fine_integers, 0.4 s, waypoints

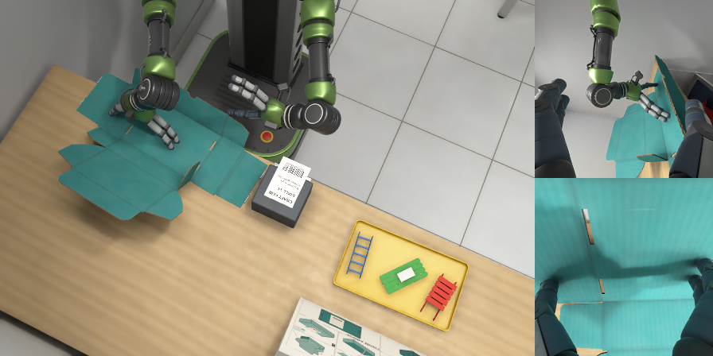R 504 -76 3, 14 1 -99, 3 100 1, 126, tips 0 -95 132, 12 96 133, -12 92 135. L 372 124 133, 12 -98 13, 3 -13 -99, 126, tips 0 92 135, 12 -82 142, -12 -82 142. Base. Camera 954 470 1489, -30 -12 -95, -43 90 2
50397,-7612,312,492,29960,117,12610,0,-9549,13180,1151,9552,13274,-1151,9186,13463,37169,12432,13259,-1140,20030,-22846,12610,0,9249,13528,1152,-8246,14169,-1151,-8246,14169,0,0,0

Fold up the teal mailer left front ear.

50213,-7649,-496,384,29999,217,12610,0,-9290,13384,1152,9216,13467,-1152,9291,13475,39607,15133,11632,1285,22229,-21518,12610,0,8479,13988,1152,-8301,14140,-1152,-8301,14140,-7,4,-1
